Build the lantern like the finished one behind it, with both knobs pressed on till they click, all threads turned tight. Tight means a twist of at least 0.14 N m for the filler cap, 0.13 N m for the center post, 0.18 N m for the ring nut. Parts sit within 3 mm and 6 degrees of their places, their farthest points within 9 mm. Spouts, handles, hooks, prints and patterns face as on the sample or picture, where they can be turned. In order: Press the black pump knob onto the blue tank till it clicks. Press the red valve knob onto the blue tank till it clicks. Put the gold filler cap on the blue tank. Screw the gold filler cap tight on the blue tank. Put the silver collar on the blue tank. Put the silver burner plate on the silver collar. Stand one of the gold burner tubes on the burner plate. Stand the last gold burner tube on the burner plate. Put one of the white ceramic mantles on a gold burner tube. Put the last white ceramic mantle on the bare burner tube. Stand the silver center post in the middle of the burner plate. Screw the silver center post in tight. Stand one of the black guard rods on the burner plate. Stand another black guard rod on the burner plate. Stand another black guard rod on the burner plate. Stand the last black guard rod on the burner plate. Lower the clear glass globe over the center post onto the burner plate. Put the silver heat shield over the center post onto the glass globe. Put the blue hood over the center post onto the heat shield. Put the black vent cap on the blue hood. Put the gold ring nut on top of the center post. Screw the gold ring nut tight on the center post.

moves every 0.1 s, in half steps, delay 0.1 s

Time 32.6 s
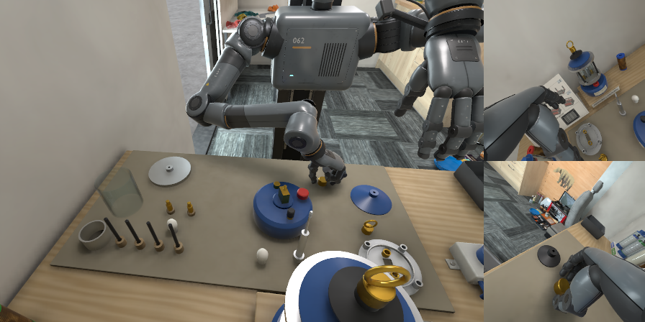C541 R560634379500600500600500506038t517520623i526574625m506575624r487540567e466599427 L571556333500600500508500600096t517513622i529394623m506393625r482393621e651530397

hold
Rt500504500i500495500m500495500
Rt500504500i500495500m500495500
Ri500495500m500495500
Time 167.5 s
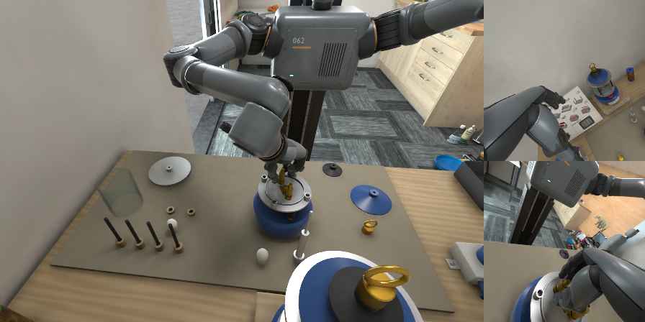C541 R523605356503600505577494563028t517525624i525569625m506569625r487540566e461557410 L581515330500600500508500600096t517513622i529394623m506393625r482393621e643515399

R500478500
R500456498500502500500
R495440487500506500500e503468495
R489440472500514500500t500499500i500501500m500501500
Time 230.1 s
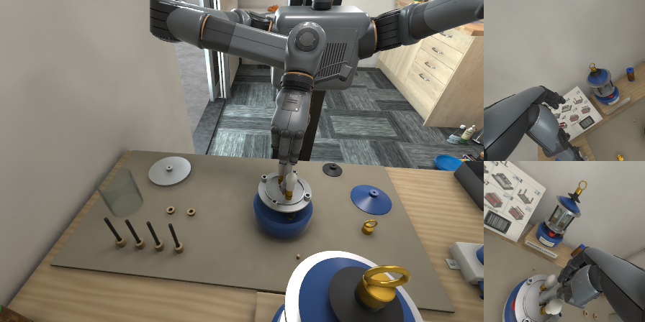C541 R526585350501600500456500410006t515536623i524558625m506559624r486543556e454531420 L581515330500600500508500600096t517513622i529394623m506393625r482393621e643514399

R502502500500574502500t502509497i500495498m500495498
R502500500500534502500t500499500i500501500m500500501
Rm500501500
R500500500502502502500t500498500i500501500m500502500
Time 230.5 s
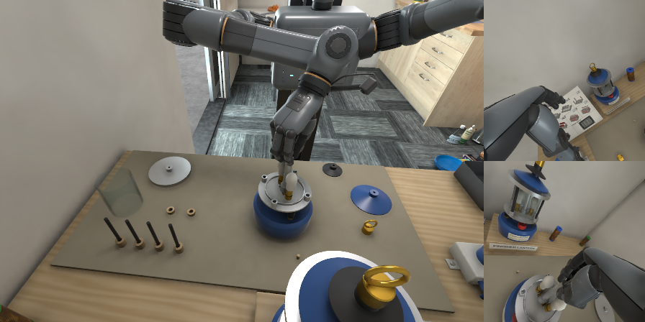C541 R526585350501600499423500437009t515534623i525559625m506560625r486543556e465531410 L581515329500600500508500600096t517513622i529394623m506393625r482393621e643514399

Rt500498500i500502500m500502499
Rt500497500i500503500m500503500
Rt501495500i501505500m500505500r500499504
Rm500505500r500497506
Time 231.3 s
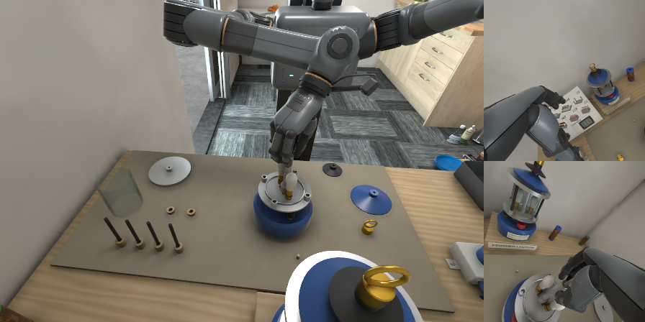C541 R526585350500600500422500437021t516529623i525565625m506566625r487540564e465531410 L581515330500600500508500600096t517513622i529394623m506393625r482393621e643514399

hold
Rr500500501
hold
R500500500500474500500e481494517
R500500500500434500500
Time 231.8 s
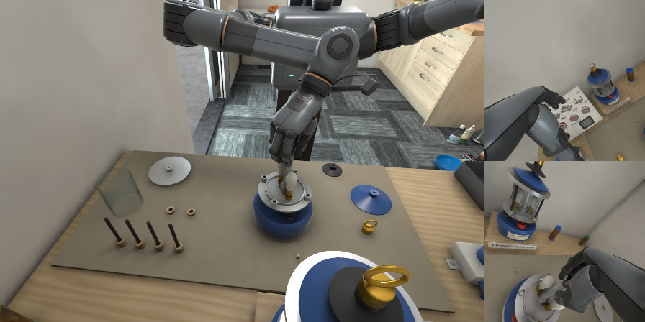C541 R526585350500600500424500435021t517528623i525565625m506565625r487540567e465531410 L581515329500600500508500600096t517513622i529394623m506393625r482393621e643514399

R498500500500410500500
R497500503500400500500
R497500503500400498500e440502571
R498500502500400498500
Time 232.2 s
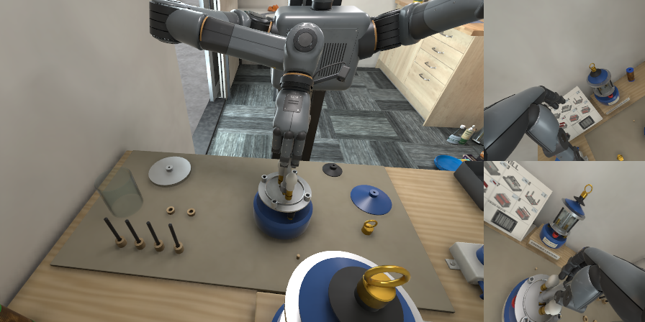C541 R526585350500600500480500402021t517528623i525565625m506565625r487540567e454532420 L581515330500600500508500600096t517513622i529394623m506393625r482393621e643514399

R500500500500400500500
R498500500500404500500
R496498499500408498500
R498498498500410498500
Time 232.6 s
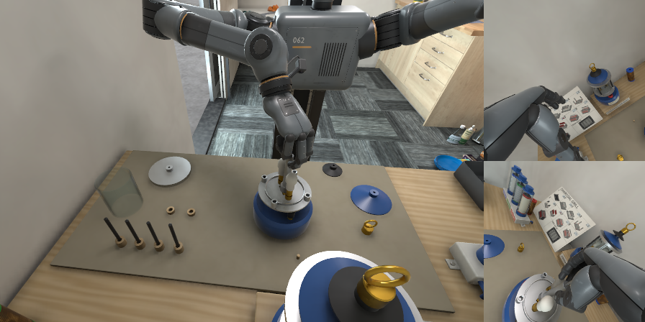C541 R525585350499600500550501414021t517528623i525565625m506565625r487540567e446532431 L581515330500600500508500600096t517513622i529394623m506393625r482393621e643514399

R500498498500412498500
R500498498500408500500e514530464
R500498498500402502500
R500500498502398500500
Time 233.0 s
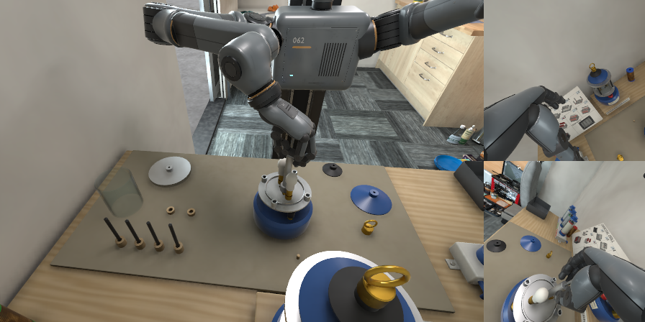C541 R525585350500600499594500465021t517528623i525565625m506565625r487540567e447535428 L581515330500600500508500600096t517513622i529394623m506393625r482393621e643514399

R500500498502400500500
R500500498500400502500
R500500498500400502500i500499500e572514430
R500500500500400502500t501505499i500497499m500497499r500500499
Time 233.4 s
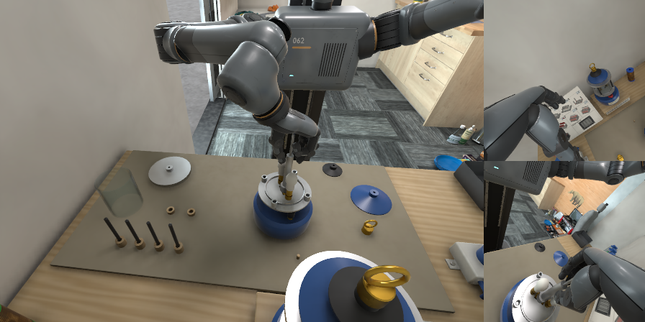C541 R525585350501600500593499538021t517528623i525565625m506565625r487540567e457543414 L581515329500600500508500600096t517513622i529394623m506393625r482393621e643514399

R500498500500412502500t500502500i500498500m500498500r500500501
R500500500501450504500t501506499i500497499m500497499r500500499
R498500500t500498501i500501501m500501501r500501500
R496500501498498502500t500502500i500499500m500499500r500500499
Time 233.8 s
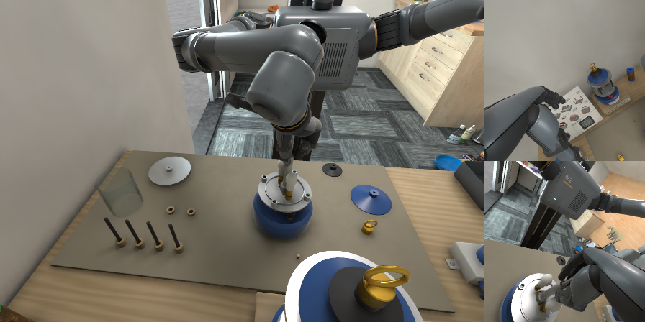C541 R525585349501600500563499578014t517532623i525563624m506563624r487540566e470545404 L581515329500600500508500600096t517513622i529394623m506393625r482393621e643514399

Rt501507498i500496499m500496499r500500498
Rt501515495i499491497m500492497r500500497
Rt502517494i499491497m500491496r500500497
Rm500494498r500500497
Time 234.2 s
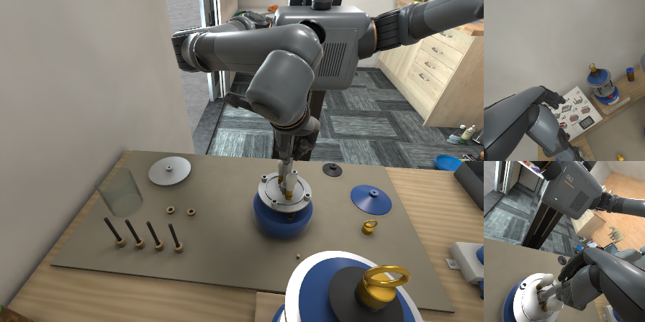C541 R524585349500600500563500578008t517535622i525560624m506559623r487541564e470545404 L581515330500600500508500600096t517513622i529394623m506393625r482393621e643514399

Rr500500497
Rt501509498i500495499m500498500
R502500502500512500500r500500497
R502500502500550500500e463490525
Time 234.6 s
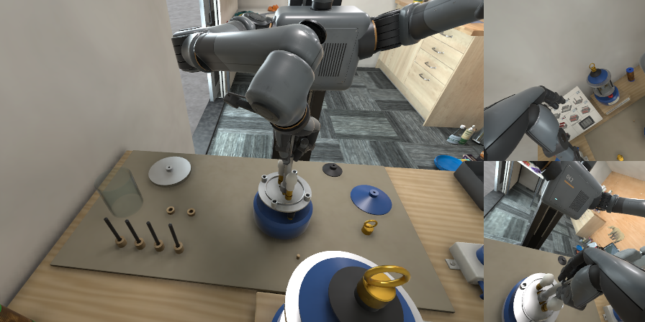C541 R524585349500600500564500577008t517535622i525560624m506558623r487541561e470545404 L581515329500600500508500600096t517513622i529394623m506393625r482393621e643514399

R500502502500584500500t501511496i500494498r500501497
R500502502500596498500t501513495i499493497m500497498
R502502502500600498500t502515495m500496498
R502502502500600498500t502515495i499492498r500501499e438474569
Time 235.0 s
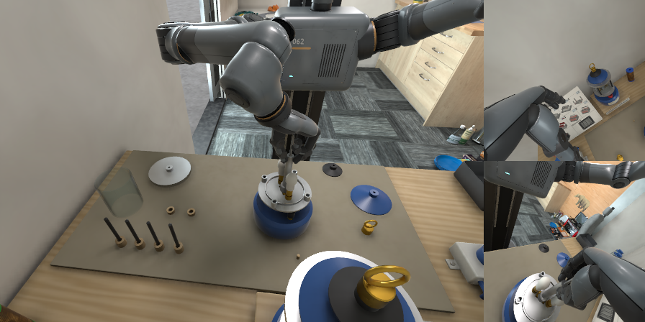C541 R524585350500600500596501527007t516536622i525560624m506558623r487541557e459543412 L581515330500600500508500600096t517513622i529394623m506393625r482393621e642515399

R504500501500598498500t503516495m500494498
R504502501500596498500i499491498r500501499
R504502501500594498500
R504502501500592498500
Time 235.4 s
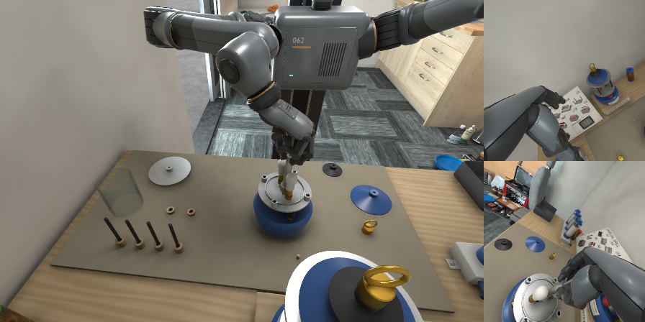C541 R524585350499600500590501456007t516535623i525559624m506558623r486543556e448537427 L581515330500600500508500600096t517513622i529394623m506393625r482393621e643514399

R504502501500592498500
R506504501500592500500
R506504499500594500500e511494483
R506504499500598500500
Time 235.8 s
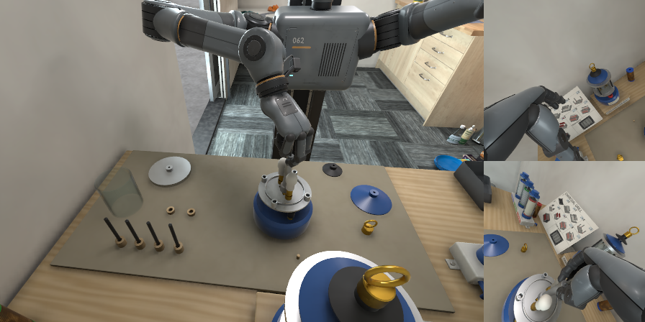C541 R525585350500600500541500409007t516536623i525559624m506558623r486543556e445534432 L581515330500600500508500600096t517513622i529394623m506393625r482393621e643514399

R506504499500598500500
R505504497500600500500
R505504497500600502500e560492429
R505502495500600502500
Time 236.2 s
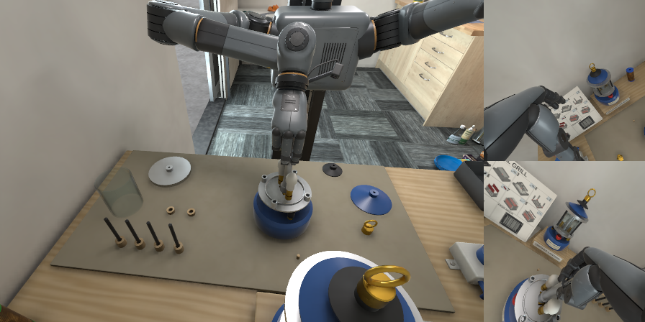C541 R525585350501600500469500405007t516536623i525559624m506558624r486543556e452534423 L581515330500600500508500600096t517513622i529394623m506393625r482393621e643514399

R503502495500598502500t504514495i499493497m500495497
R503502495500568502500t502506498i500497499m500498499
Rt500499500i500501500m500501500
Ri500501500
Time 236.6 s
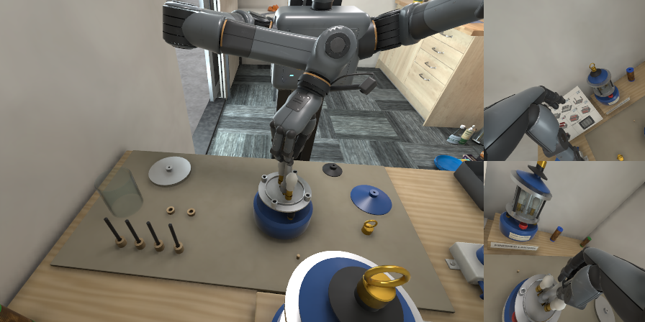C541 R526585350500600499423500436008t516536623i525560624m506559623r486543556e464533410 L581515330500600500508500600096t517513622i529394623m506393625r482393621e643514399

Rt500498500i500502500m500502500
Rt500498500i500502500m500502500
Rt500497500i500503500m500503500
Rm500503500
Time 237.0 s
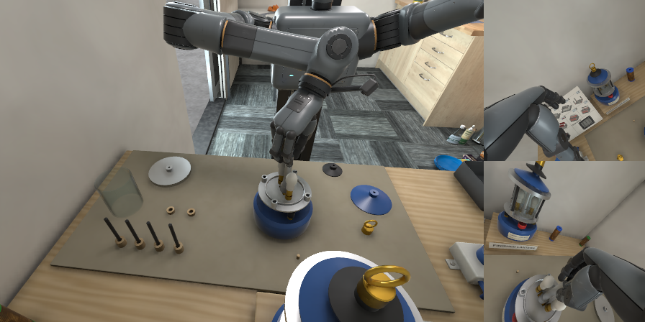C541 R526585349500600499423500437013t515533623i525562624m506562624r486543556e465533410 L581515330500600500508500600096t517513622i529394623m506393625r482393621e643515399

Ri500502500
hold
Rt501499500r500499503
R500500502500502500500t501498500r500498506
Rt501498501m500501501r500498508
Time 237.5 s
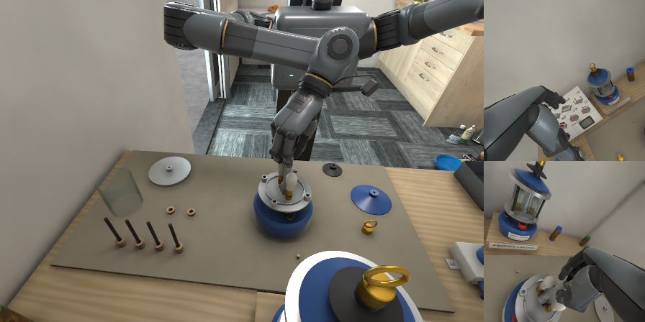C541 R526585349500600500423500437017t516531623i525564624m506564624r487542558e465533409 L581515330500600500508500600096t517513622i529394623m506393625r482393621e643514399

R500500500r500499506
Ri500501500r500500504
R500500500500496500500r500500503
R500500500500466500500
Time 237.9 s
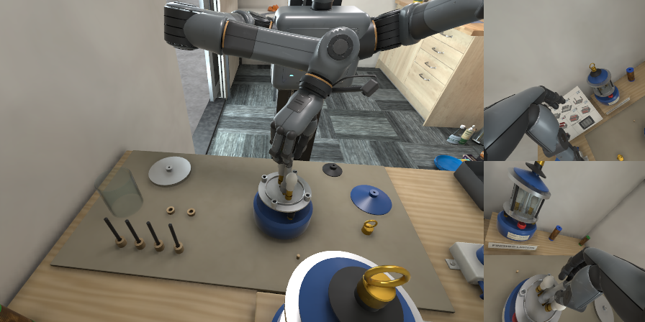C541 R526585350500600500422500437020t516529624i525565624m506565625r487541565e465533409 L581515330500600500508500600096t517513622i529394623m506393625r482393621e643514399

R498500502502428500500e445496547
R497498505500406500500
R497498505500400500500
R497500503500400500500
